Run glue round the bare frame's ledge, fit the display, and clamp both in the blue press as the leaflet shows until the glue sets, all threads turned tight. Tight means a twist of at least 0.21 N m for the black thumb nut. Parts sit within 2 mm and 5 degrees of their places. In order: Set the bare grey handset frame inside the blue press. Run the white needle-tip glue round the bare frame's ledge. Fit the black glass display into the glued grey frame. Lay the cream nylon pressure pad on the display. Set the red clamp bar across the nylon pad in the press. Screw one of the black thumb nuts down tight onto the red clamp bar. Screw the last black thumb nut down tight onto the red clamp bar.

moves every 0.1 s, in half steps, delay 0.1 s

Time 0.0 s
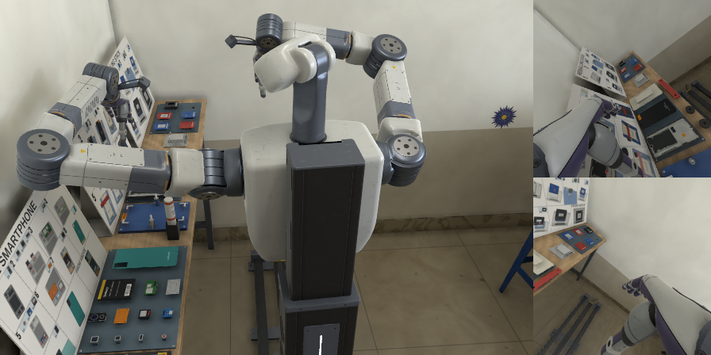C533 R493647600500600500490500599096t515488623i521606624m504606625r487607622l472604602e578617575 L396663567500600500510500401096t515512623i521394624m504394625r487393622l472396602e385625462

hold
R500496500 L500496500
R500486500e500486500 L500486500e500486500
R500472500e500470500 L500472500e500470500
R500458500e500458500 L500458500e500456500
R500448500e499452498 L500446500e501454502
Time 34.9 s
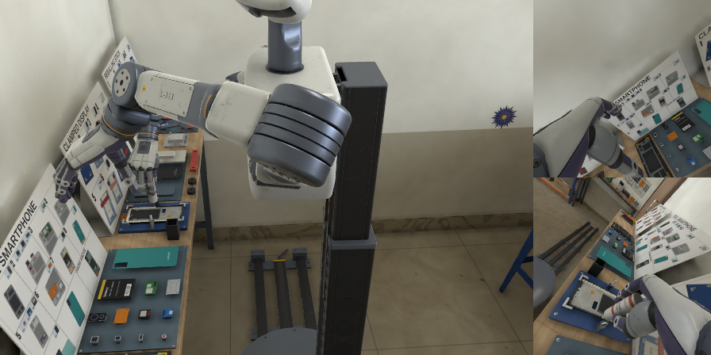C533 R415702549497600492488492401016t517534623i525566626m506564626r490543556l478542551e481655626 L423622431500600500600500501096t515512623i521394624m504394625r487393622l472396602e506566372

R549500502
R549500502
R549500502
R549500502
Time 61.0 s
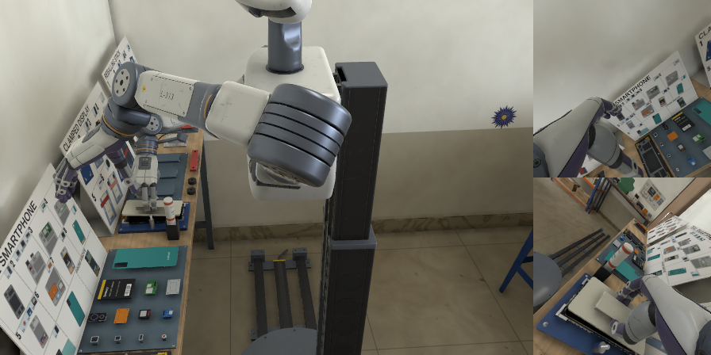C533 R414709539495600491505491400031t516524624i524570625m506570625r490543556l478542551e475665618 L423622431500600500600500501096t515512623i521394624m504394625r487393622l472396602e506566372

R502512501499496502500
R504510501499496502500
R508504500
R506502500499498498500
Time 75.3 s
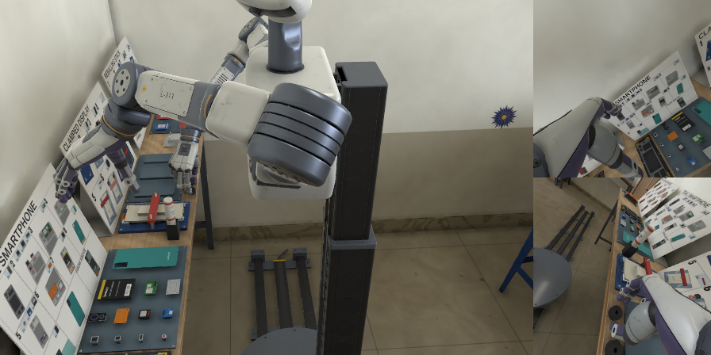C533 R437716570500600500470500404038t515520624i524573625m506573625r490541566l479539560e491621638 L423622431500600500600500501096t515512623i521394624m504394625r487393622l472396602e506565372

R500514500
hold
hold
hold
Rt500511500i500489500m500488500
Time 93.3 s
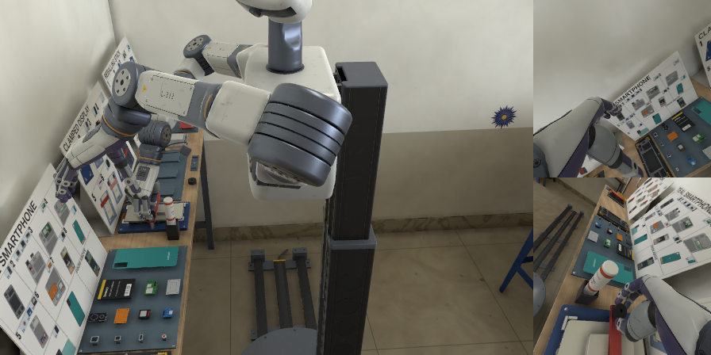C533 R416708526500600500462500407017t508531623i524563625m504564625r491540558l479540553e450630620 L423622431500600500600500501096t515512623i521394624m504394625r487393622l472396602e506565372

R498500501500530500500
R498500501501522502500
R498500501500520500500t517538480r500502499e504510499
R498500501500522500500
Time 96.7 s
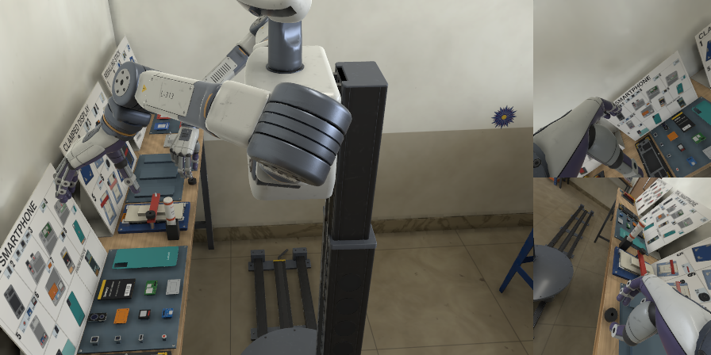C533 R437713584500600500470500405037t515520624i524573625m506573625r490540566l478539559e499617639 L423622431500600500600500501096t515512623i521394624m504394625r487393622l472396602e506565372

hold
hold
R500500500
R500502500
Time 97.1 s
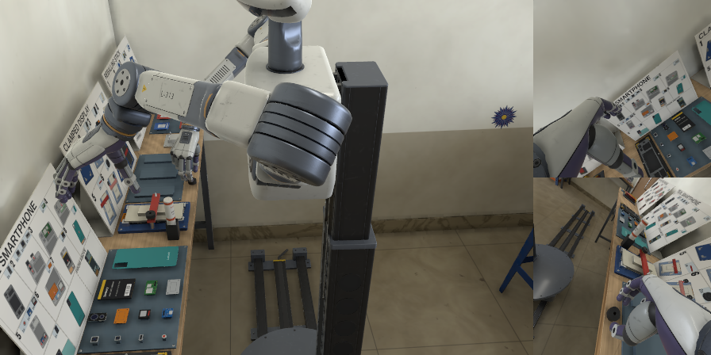C533 R437713584500600500470500405037t515520624i524573625m506573625r490540566l478539559e499617639 L423622431500600500600500501096t515512623i521394624m504394625r487393622l472396602e506565372

R498512501
R498524501
R500528500
R500526500
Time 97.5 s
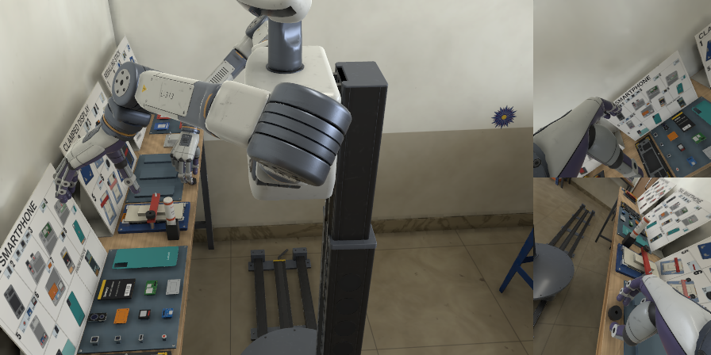C533 R436716584500600500470500405037t515520624i524573625m506573625r490540566l478539559e497618639 L423622431500600500600500501096t515512623i521394624m504394625r487393622l472396602e506565372

R499516498
hold
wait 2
Rt500510500i500490500m500490500
Rt500511500i500489500m500488500
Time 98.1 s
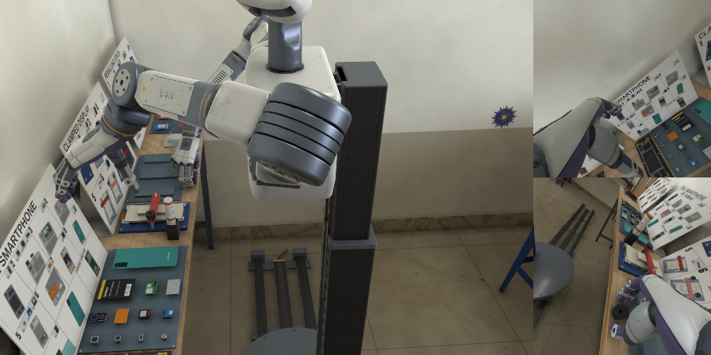C533 R437719584500600500470500405037t515520624i524573625m506573625r490540566l478539559e495619639 L423622431500600500600500501096t515512623i521394624m504394625r487393622l472396602e506565372

Rt500511500i500489500
Rt500498500i500495500m500498500
Rt501503499i500499500m500498499
Rt501510498i499498499m500496498r500501498l501500498
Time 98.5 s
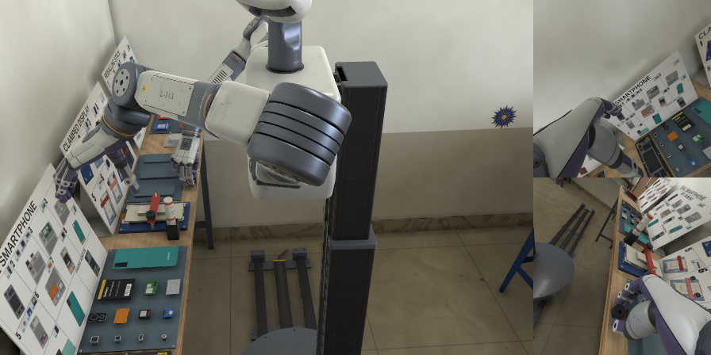C533 R436719584500600500470500405022t515527625i524563626m506564626r490540566l478539559e495619639 L423622431500600500600500501096t515512623i521394624m504394625r487393622l472396602e506565372

Rt502514497i499497499m500495498r500500497
Rt501510497m500496498l501500497
R500492500t501511497i499494498m500494498r500500497
R500476500m500493498r500500497l501500498
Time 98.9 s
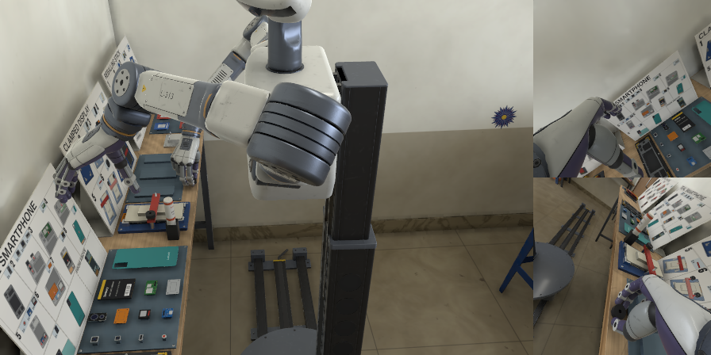C533 R436719584500600500470500405021t515528624i524564626m506564626r490540564l479539557e495619639 L423622431500600500600500501096t515512623i521394624m504394625r487393622l472396602e506565372

R497452497t500511498r500500497l500500498
R492426488500502500500
R478420469500504500500r500500497l500500498
R460434441500506500500
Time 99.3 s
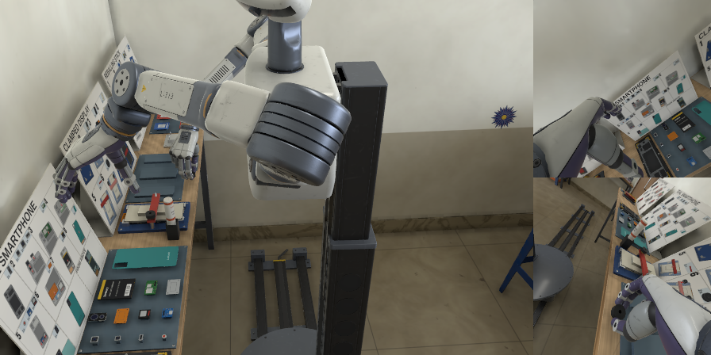C533 R436710583500600500470500405021t515528624i524563625m507563626r490540560l479540555e499617639 L423622431500600500600500501096t515512623i521394624m504394625r487393622l472396602e506565372

R442458417499506498500t501513497r500501497l500501498
R432478405499506498500l500501498e405518490
R429490402500506500500t501513496m499493497e390514482
R432496405501508502500t501514496i499494498r499501499l500501499
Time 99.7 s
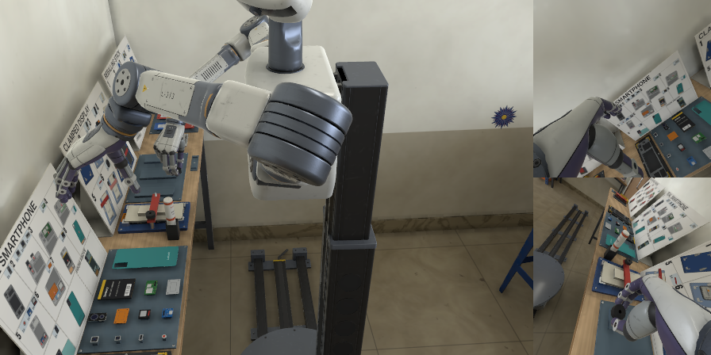C533 R426701569501600500466500406020t515528625i524563625m507563626r491541558l479540553e490619638 L423622431500600500600500501096t515512623i521394624m504394625r487393622l472396602e506565372

R445506420t501515496m499492497l500501499
R465520446498504501500i499493498r499501499
R481526472r500502499
R495518491
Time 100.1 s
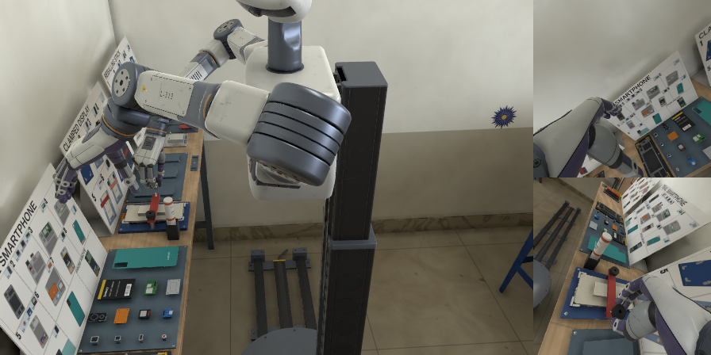C533 R415702553500600500463501407020t515528624i524563625m506563626r490541557l478541551e471621633 L423623431500600500600500501096t515512623i521394624m504394625r487393622l472396602e506565372

hold
hold
hold
hold
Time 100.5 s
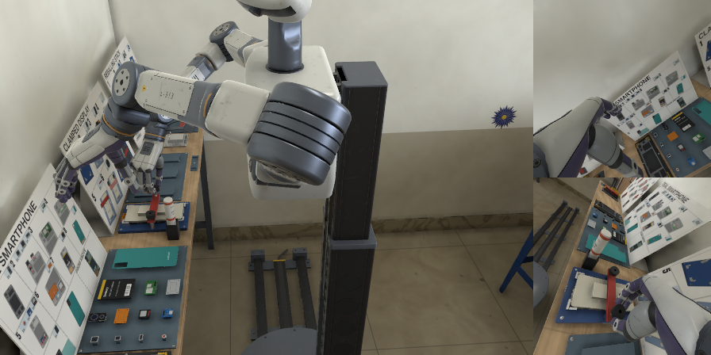C533 R414704552500600500462500407020t515528624i524563625m506563626r490543556l478542551e469622632 L423622431500600500600500501096t515512623i521394624m504394625r487393622l472396602e506565372

R498504501499500498500
R499508502498500499500
R499510502498500499500
R500512500
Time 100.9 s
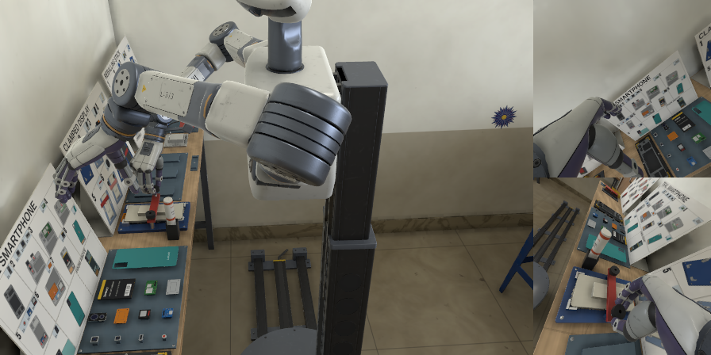C533 R414705552501600499462500407020t515528624i524563625m506563626r490543556l478542551e469623632 L423622431500600500600500501096t515512623i521394624m504394625r487393622l472396602e506565372

R500512500
R500510500t500515496
hold
hold
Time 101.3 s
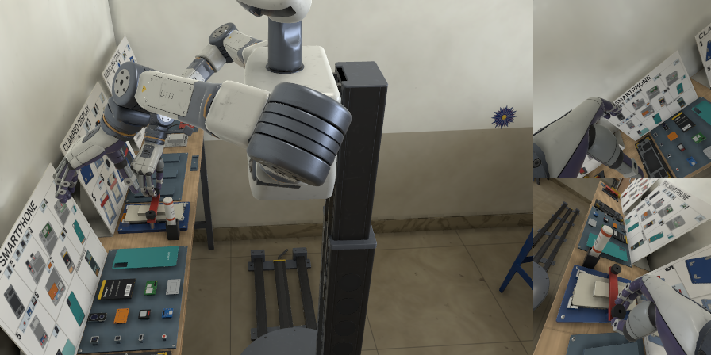C533 R414707552501600499462499407020t515528624i524563625m506563626r490543556l478542551e468624632 L423622431500600500600500501096t515512623i521394624m504394625r487393622l472396602e506565372

R500502500t500509498i499495499m500495498
R500504500t500502500i500499500m500499500
R500502500t500498500i500502500m500501500
R499502498t500497500i500504500m500504500
R495502489t500494500i500507500m500508500r500500501l500500501
R491502476502500501500t500489500i500510500m500513500r500498504l500500503
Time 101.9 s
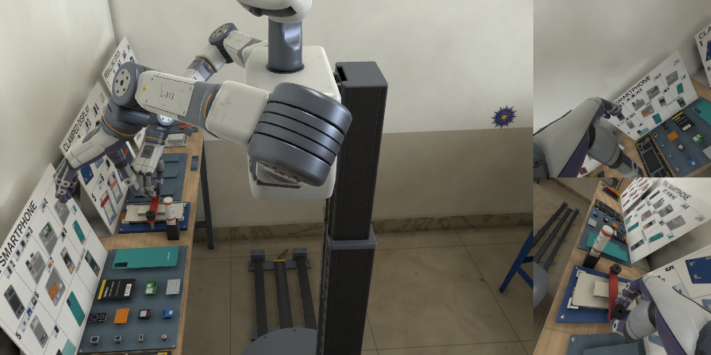C533 R414707552501600499462499407024t515526625i524565625m506565626r490543556l478542551e468624632 L423622431500600500600500501096t515512623i521394624m504394625r487393622l472396602e506565372

R497500468t500490500m500509500r500499503l500499503
R505500467502500501500t500494499r500498506l501498506
R506500465r500499505l500499503
R499500463t502506499m501499499r500500504l500500503
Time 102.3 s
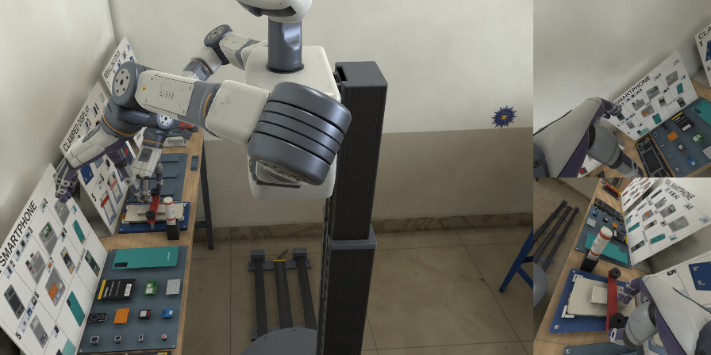C533 R413707547500600500462500407051t513509624i524575625m506576626r490541560l478540555e464624630 L423622432500600500600500501096t515512623i521394624m504394625r487393622l472396602e506565372

R480500462t502511500r500500502l500500502
R460498470t500515500r500500502e460502476
R444498496t495518499e473496485
R443498527t492516499r500500502e493496496
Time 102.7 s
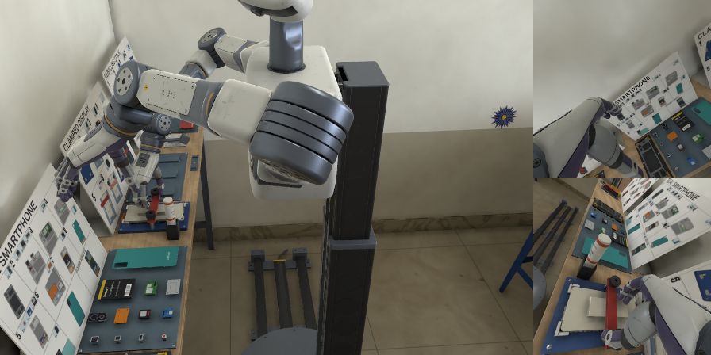C533 R412707541501600500462501408052t525508624i524575625m507575625r490541564l478540558e458626626 L424622432500600500600500501096t515512623i521394624m504394625r487393622l472396602e506565372

R479502548t490507499l501499501e520494513
R521502548t497500501e541492525
R541498527t499496501
R542498502t501494501
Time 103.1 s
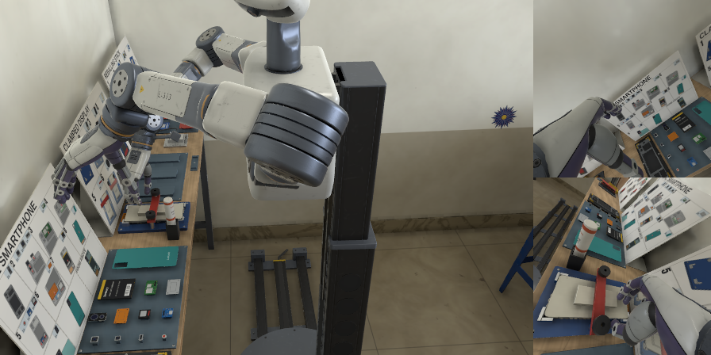C533 R407707548501600500462500408036t514524623i524575625m507575625r490541566l479539559e461624628 L423623431500600500600500501096t515512623i521394624m504394625r487393622l472396602e506565372

R533500484t504494501
R524502476t509498501
R516500468t511503501
R507500460t512509501
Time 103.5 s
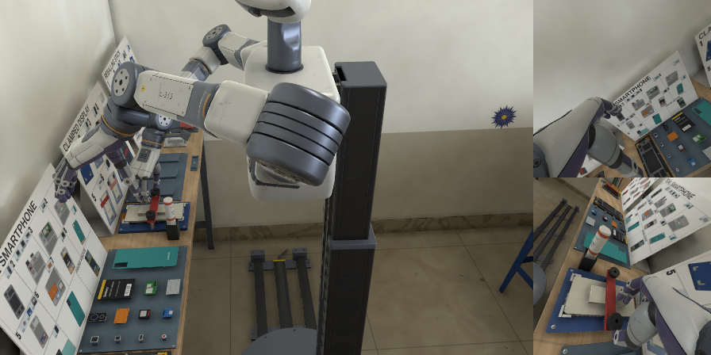C533 R413707547500600501462501407052t509508624i524575625m507575625r490541566l479539560e463624629 L423622432500600500600500501096t515512623i521394624m504394625r487393622l472396602e506565372

R484498459t510514500
R461500466t504517499
R444498496t498516498
R450500527t496509499
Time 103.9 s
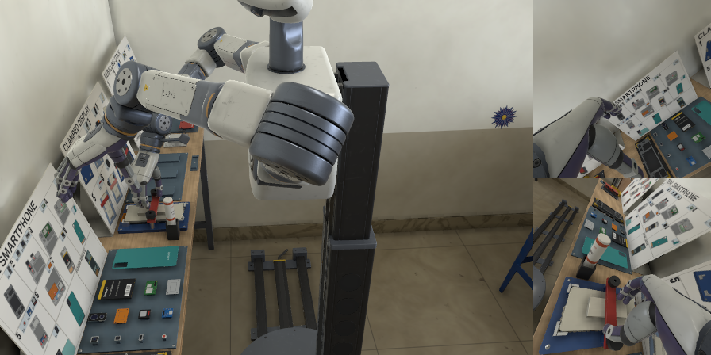C533 R411707541500600500462501407043t524517625i524575625m507575625r490541566l479539560e458626626 L424622431500600500600500501096t515512623i521394624m504394625r487393622l472396602e506565372

R485500546t495500500
R522500546t495495501
R541498525e535490521
R542500502t499493501e523490514
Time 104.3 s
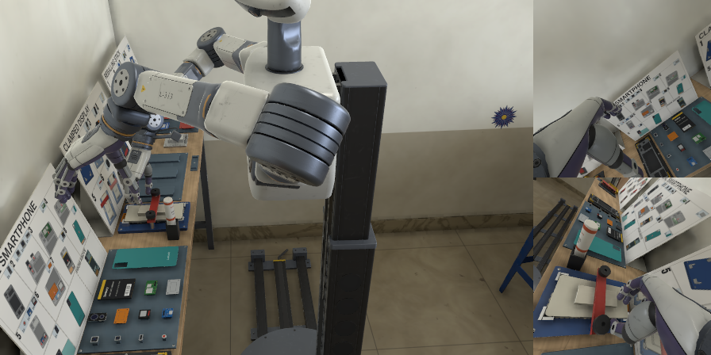C533 R406707548500600500462500407035t516525624i524575625m507575625r490541566l479539560e461625628 L423622432500600500600500501096t515512623i521394624m504394625r487393622l472396602e506565372

R535502483t503493501
R529502477t508497501
R518500470t511502500
R508500462t512508500
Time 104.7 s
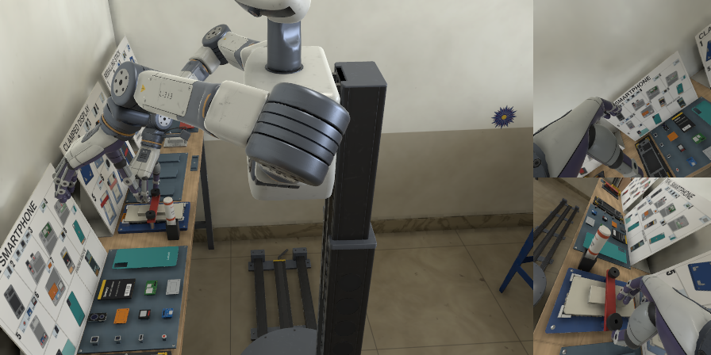C533 R412707547500600501462500407050t507510624i524575625m507575625r490541566l479539560e464624630 L423622432500600500600500501096t515512623i521394624m504394625r487393622l472396602e506565372

R483500457t510513500
R461500466t505517500
R446498495t498518499
R450500527t493512499
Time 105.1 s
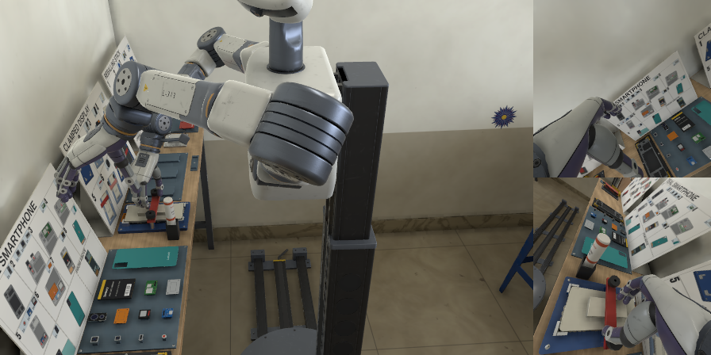C533 R411707541501600500462501408046t526514624i524575625m507575625r490541566l479539560e458625626 L424622431500600500600500501096t515512623i521394624m504394625r487393622l472396602e506565372

R484500544t494503499
R520500546t495496500
R540498524t496494501
R542500500t499492501
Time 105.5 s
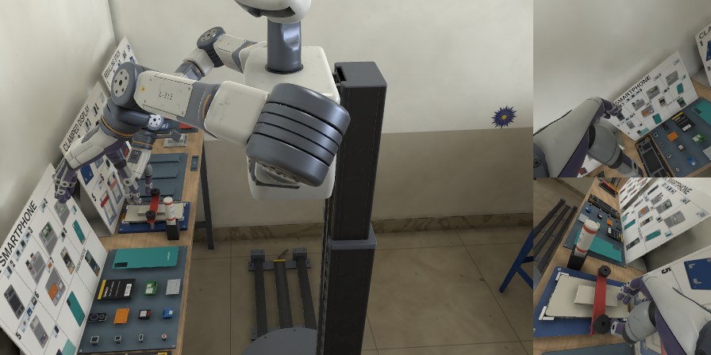C533 R407707548500600500462500408035t516525623i524575625m507575625r490541566l479539560e461625628 L423623432500600500600500501096t515512623i521394624m504394625r487393622l472396602e506565372

R535502483t503492501
R527502479t508496501e498498499
R518500482t511502501e496496499
Rt512507501e496496499
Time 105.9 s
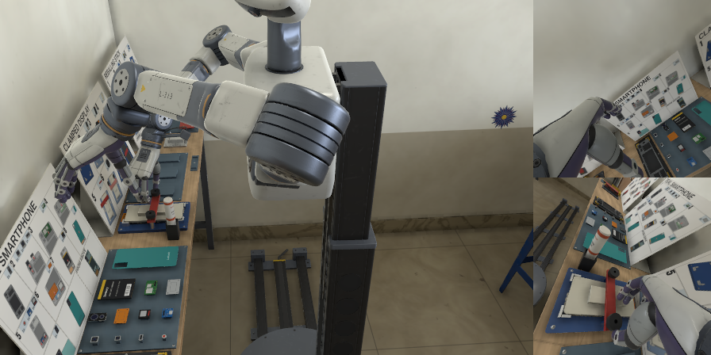C533 R412707548500600501462501407050t507510624i524575625m507575625r490541566l479539560e464624630 L423622432500600500600500501096t515512623i521394624m504394625r487393622l472396602e506565372

R503500491t510511500
Rt507513500
Rt503513499
Rt500513499
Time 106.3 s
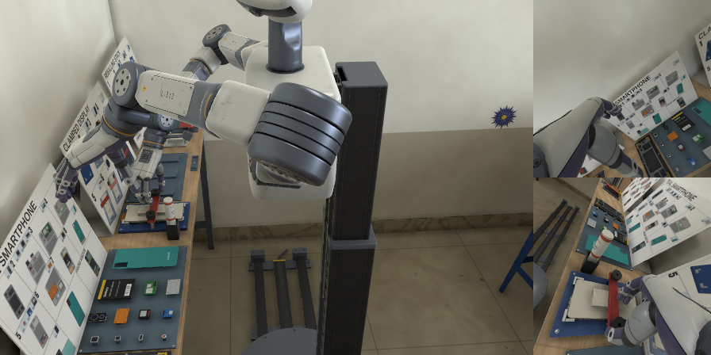C533 R414707547500600501462501407049t520511625i524575625m507575625r490541566l479539560e464624630 L423622431500600500600500501096t515512623i521394624m504394625r487393622l472396602e506565372

R498500494t498513499
R497502484t496512499
R493502471t495511499
R479502464t493510498
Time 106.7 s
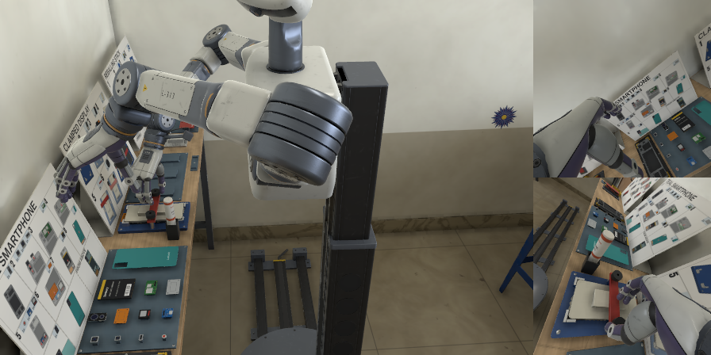C533 R414707546501600500462501408043t522517625i524575625m507575625r490541566l479539560e463624629 L423622432500600500600500501096t515512623i521394624m504394625r487393622l472396602e506565372

R461502468t493506499
R450500494t492502499
R452500522t498495501
R480498544t500493501
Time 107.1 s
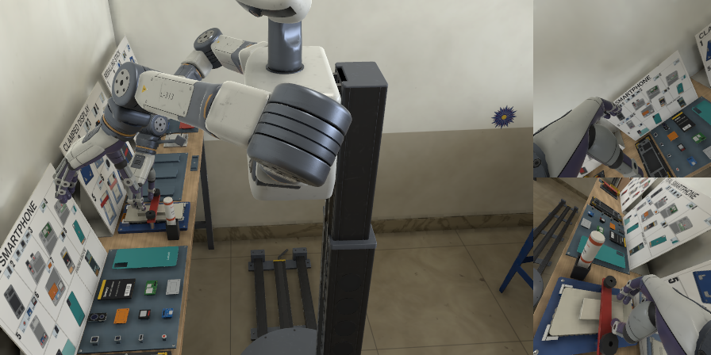C533 R408708541500600500462501407034t515526623i524575625m507575625r490541566l479539560e457626626 L423623431500600500600500502096t515512623i521394624m504394625r487393622l472396602e506565372

R516500547t501493501
R538500528
R542500506
R534500488t503498500
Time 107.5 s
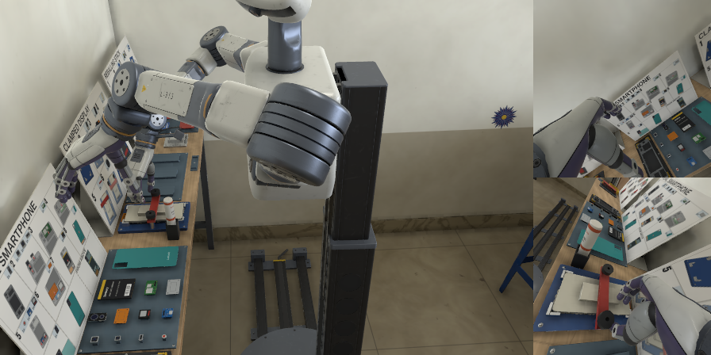C533 R408707549500600500462500407040t513520624i524575625m507575625r490541566l479539560e462625629 L423622432500600500600500501096t515512623i521394624m504394625r487393622l472396602e506565372

R527500477
R518500470t509504500e485500492
R511500461t511508500e475500487
R489500457t511514500
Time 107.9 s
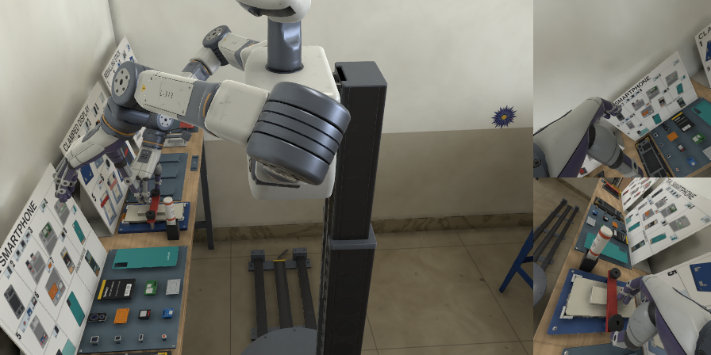C533 R413708547500600501462501407053t509507624i524575625m507575625r490541566l479539560e463625629 L423622432500600500600500501096t515512623i521394624m504394625r487393622l472396602e506565372

R465500460t506518500
R447500489t499519499
R446500522
R478500544t495500500
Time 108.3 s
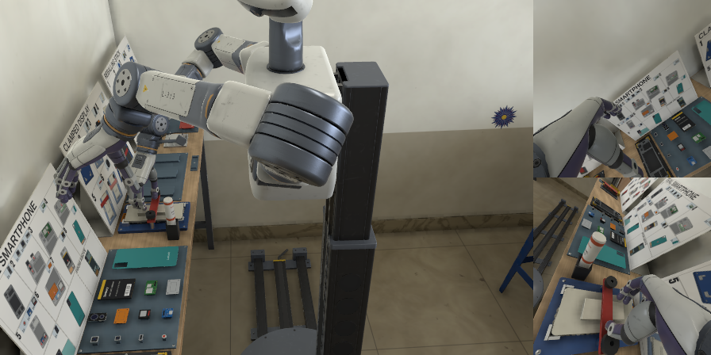C533 R407708541500600501462501407037t521523624i524575625m507575625r490541566l479539560e457625626 L423623431500600500600500502096t515512623i521394624m504394625r487393622l472396602e506565372

R516498547t495495500
R540498528t496493501
R542500506
R536502487t503493501
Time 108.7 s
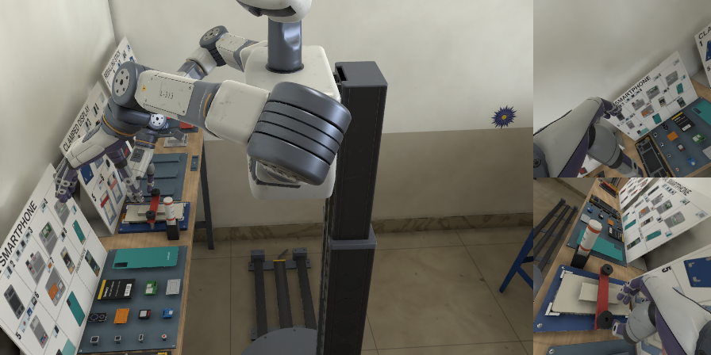C533 R408707549500600500462500407037t512523623i524575625m507575625r490541566l479539560e462625629 L423622432500600500600500501096t515512623i521394624m504394625r487393622l472396602e506565372

R529502479t507496501
R522502468t510501500
R511502461t511507500
R489502457t510512500e463502480
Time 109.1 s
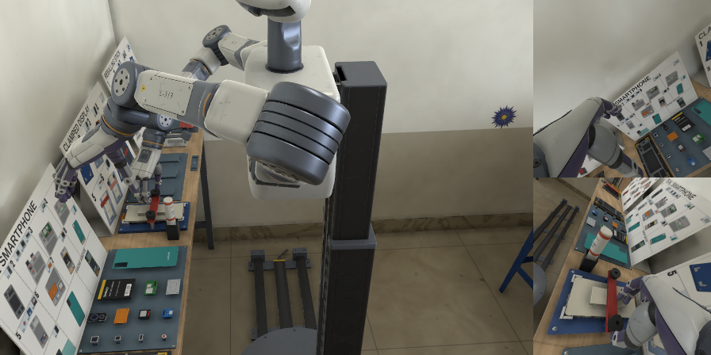C533 R413707547500600501462501407053t510507624i524575625m507575625r490541566l479539560e464625629 L423622432500600500600500501096t515512623i521394624m504394625r487393622l472396602e506565372

R464500463t506517500
R447498489t500518499
R446500522t496513499
R480502544t495503500
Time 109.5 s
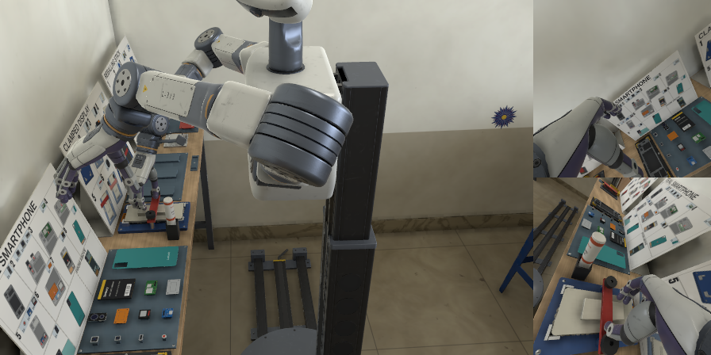C533 R408707541500600501462501407040t522520624i524575625m507575625r490541566l479539560e457625626 L423623431500600500600500502096t515512623i521394624m504394625r487393622l472396602e506565372

R516500547t495497500
R540498530t495494501
R541500505t498493501
R535502485t502492501
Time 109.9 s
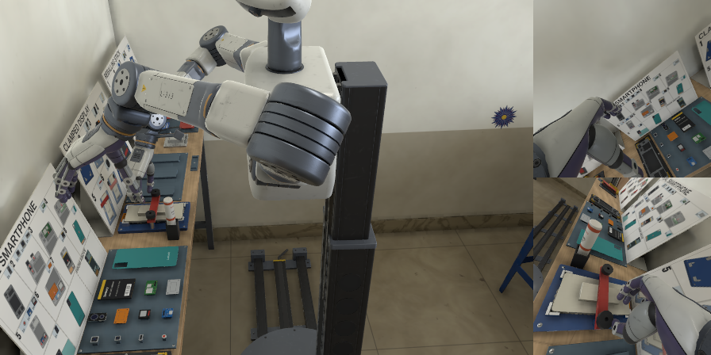C533 R408707549500600500462500407036t512524623i524575625m507575625r490541566l479539560e462624629 L423622432500600500600500501096t515512623i521394624m504394625r487393622l472396602e506565372

R529502477t507495501
R521500471t510501500
R510500462t511506500
R489500457t510512500
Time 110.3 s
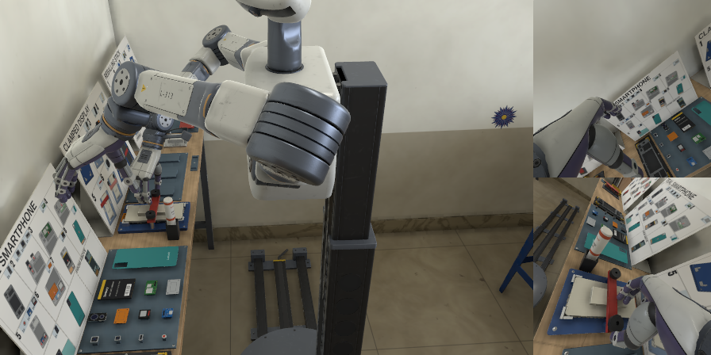C533 R413708547500600501462501407053t510507624i524575625m507575625r490541566l479539560e463625629 L423622432500600500600500501096t515512623i521394624m504394625r487393622l472396602e506565372

R466500462t507517500e457502475
R450498486t503522500e467498481
R443496513t498527499e485494492
R465498536t492525498
